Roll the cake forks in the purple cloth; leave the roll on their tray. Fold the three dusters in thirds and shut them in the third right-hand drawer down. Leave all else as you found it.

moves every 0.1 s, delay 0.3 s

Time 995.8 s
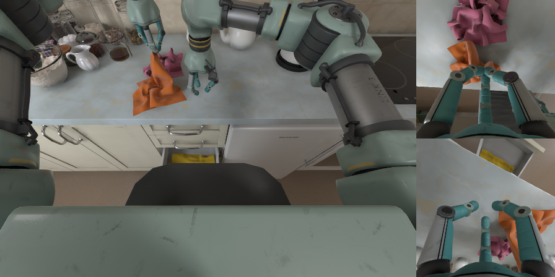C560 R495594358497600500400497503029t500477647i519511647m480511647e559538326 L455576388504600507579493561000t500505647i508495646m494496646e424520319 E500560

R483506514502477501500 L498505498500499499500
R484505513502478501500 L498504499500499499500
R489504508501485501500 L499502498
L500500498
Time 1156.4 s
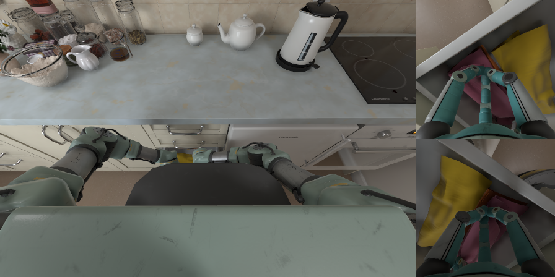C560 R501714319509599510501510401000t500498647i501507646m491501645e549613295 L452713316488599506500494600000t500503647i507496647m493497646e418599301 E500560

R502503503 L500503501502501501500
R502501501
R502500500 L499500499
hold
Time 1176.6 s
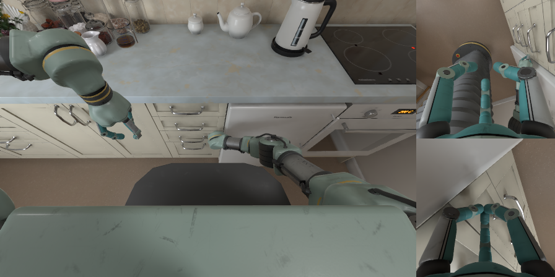C560 R514702365500584554413527458000t500490643i505500644m495501643e561609299 L442597312500600500499500600034t500525646i522487646m479487647e379520287 E500560

Rt500508495i486494489m511493491
Rt500501499i493498496m504497497
Rt500495501i501503501m496501502
R501498499i501502501m496501502
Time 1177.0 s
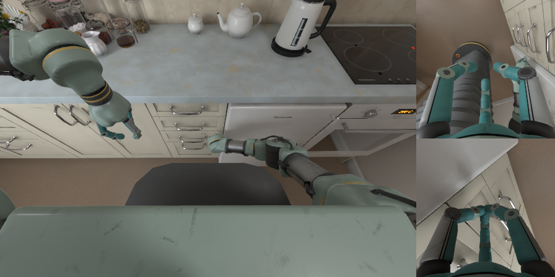C560 R514701361500585553414526457000t500490643i506500644m495501642e563610299 L442597312500600500499500600034t500525646i522487646m479487647e379520287 E500560

R502494494499499499500t500492502i506505503m492504503
R505488486497497498500t500480503i521513504m479512504
R509478475494494497500t500470503i533520503m469519503
R512469466492492497500t500473501i530518500m472518501e539486507
R513463459490491496500t500485500i518511499m483511499e541481508
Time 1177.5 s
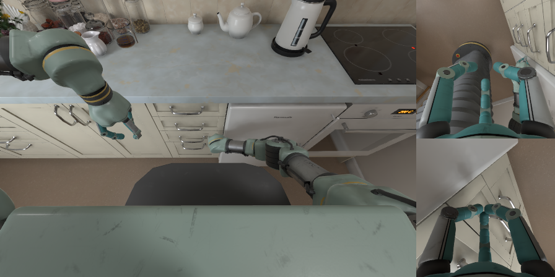C560 R514700360500585553414527457010t500483644i509504646m488503645e565609299 L442597312500600500499500600034t500525646i522487646m479487647e379520287 E500560

R514462457489490495500m493505499
R515461458488490495500i502502499m499502499
R517459461488489495500i500500499
R519455467488488496500t500501500i499500500m501500500
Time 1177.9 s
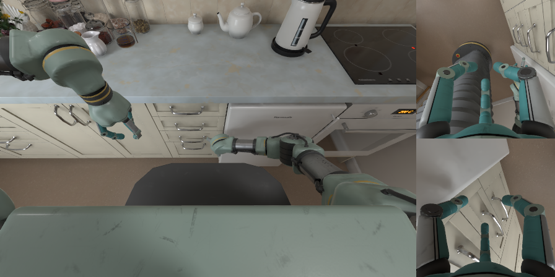C560 R518689346499590543420525445077t500454646i541523647m459522647e579604301 L442597312500600500499500600034t500525646i522487646m479487647e379520287 E500560

R522452474488487496500i499500500
R525449480488486497500i499500500m501500500
R526448482488485497500
R526448482488485497500m501500500
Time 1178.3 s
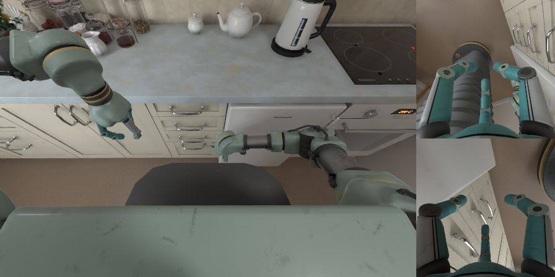C560 R525674334499595530430521431077t500454646i541523647m459523646e591595304 L442597312500600500499500600034t500525646i522487646m479487647e379520287 E500560

R526448482488485497500t500501500i499500500m501500500
R526448482488486497500
R526448483488486497500
R525448483489486498500
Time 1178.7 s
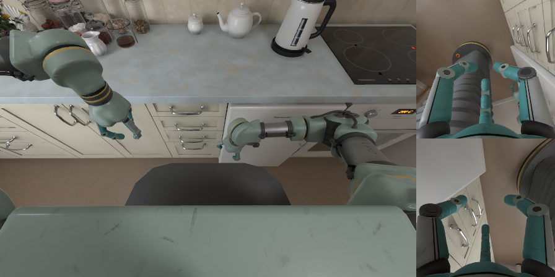C560 R532659329498598518442514419076t500454646i540523647m460523646e602580307 L442597312500600500499500600034t500525646i522487646m479487647e378520287 E500560

R525448483490486498500
R525448484493486498500
R525448485496486499500
R526447486499486499500
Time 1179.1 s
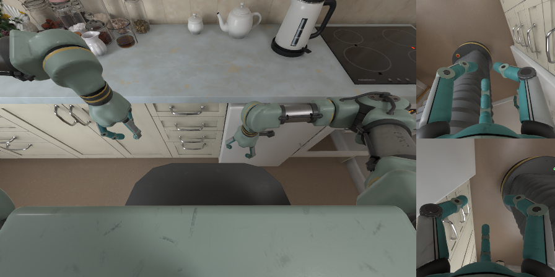C560 R541641323499600505457504410075t500455646i540523647m460523646e610565307 L442597312500600500499500600034t500525646i522487646m479487647e378520287 E500560

R526447487499487500500
R526447487500487500500
R525448487499487500500
R522454488500488500500
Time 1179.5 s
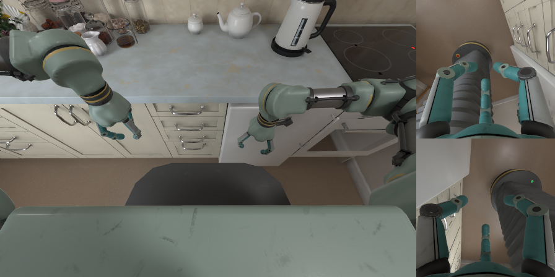C560 R551621317500600501475501403075t500455646i540523647m460523646e619551303 L442597312500600500499500600034t500525646i522487646m479487647e378520287 E500560

R518463490500490499500
R511476494
R505487497
R501495499499499500500
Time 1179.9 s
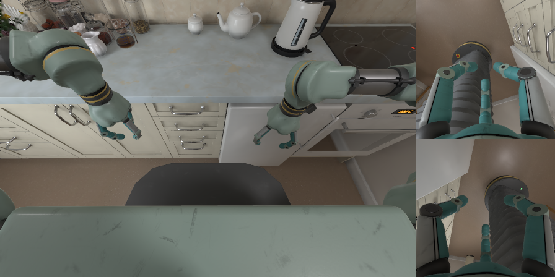C560 R559605313500600501489501401075t500455646i540523647m460523646e627540295 L442597312500600500499500600034t500525646i522487646m479487647e378520287 E500560

R500499499
hold
hold
hold
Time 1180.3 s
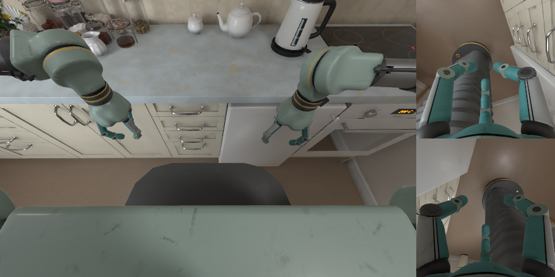C560 R560602313500600500492500400075t500455646i540523647m460523646e628538294 L442597312500600500499500600034t500525646i522487646m479487647e378520287 E500560

L500506498t500506500i505497500m494497500
L499516498t500515500i513493500m487493500
L498529498t500519500i516491500m483491500
L498538498
L498544497i507496500m493496500
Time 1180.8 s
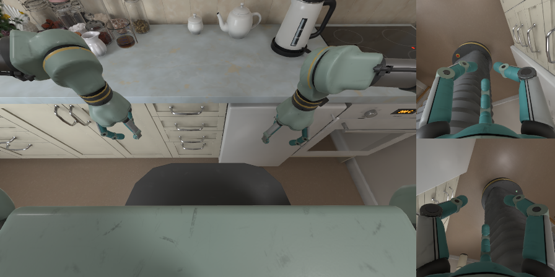C560 R560602313500600500492500400075t500455646i540523647m460523646e628539294 L442598312500600500499500600040t500528646i524486646m476486647e378521288 E500560

L498546497
L498545497
L498544497e503526509
L498537497e504521508
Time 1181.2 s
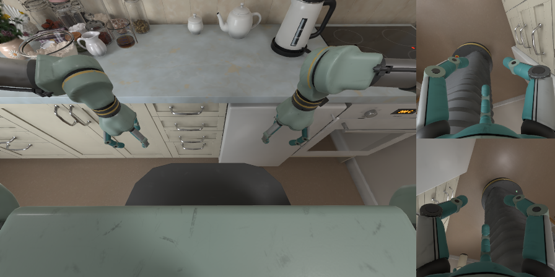C560 R560602313500600500492500400075t500455646i540523647m460523646e628539294 L441611311500600500499500600073t500545646i538478646m462478647e378530291 E500560

L499528498
L499516499
hold
hold
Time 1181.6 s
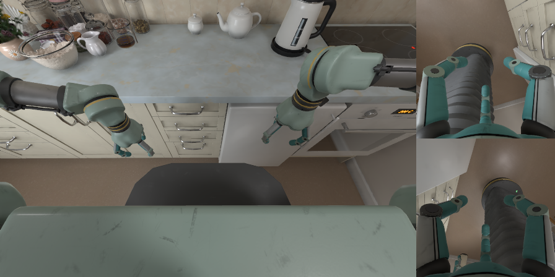C560 R560602313500600500492500400075t500455646i540523647m460523646e628538294 L440626311500600500499500600074t500545646i539477646m461478647e379537294 E500560

hold
hold
hold
hold
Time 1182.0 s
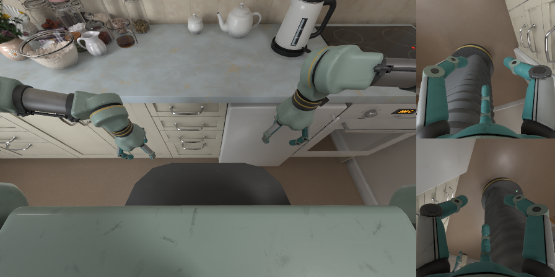C560 R560602313500600500492500400075t500455646i540523647m460523646e628538294 L440629311500600500499500600074t500545646i539477646m461478647e380539294 E500560

L499498499
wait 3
E503499
E518487
E546466
E581438
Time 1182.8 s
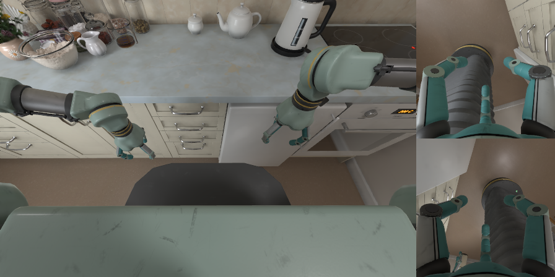C560 R561602312500600500492500400075t500455646i540523647m460523646e628538293 L440629311500600500499500600074t500545646i539477646m461478647e380539294 E500560

E612413
E633397
E639393
E629401
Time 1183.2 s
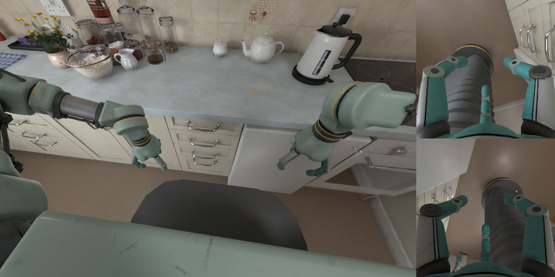C549 R579606292500600500468500405075t500455646i540523647m460523646e640542257 L462633321500600500524500597074t500545646i539477646m461478647e399543319 E514549

E603421
E566449
hold
hold
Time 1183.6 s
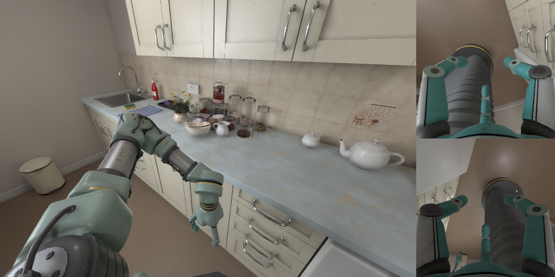C523 R602617235500600500421500438075t500455646i540523647m460523646e634554173 L519644323500600500573500568074t500545646i539477646m461478647e466554356 E548523

hold
hold
hold
hold
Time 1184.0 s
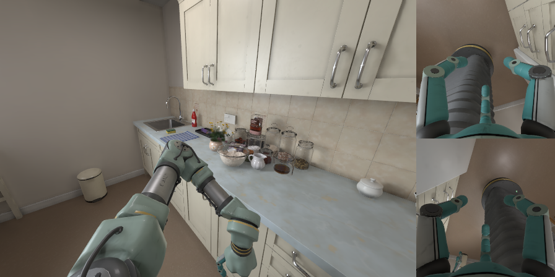C520 R603618228500600500417500445075t500455646i540523647m460523646e629555163 L527646321500600500578500562074t500545646i539477646m461478647e476555359 E552520

hold
hold
hold
hold
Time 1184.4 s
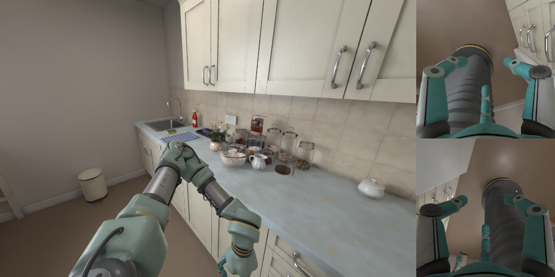C520 R603618228500600500417500445075t500455646i540523647m460523646e629555163 L527646321500600500578500562074t500545646i539477646m461478647e476555359 E552520

hold
hold
hold
hold
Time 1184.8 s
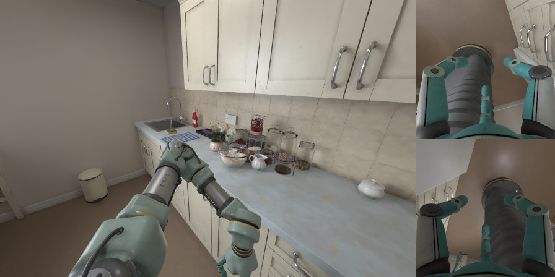C520 R603618228500600500417500445075t500455646i540523647m460523646e629555163 L527646321500600500578500562074t500545646i539477646m461478647e476555359 E552520

done
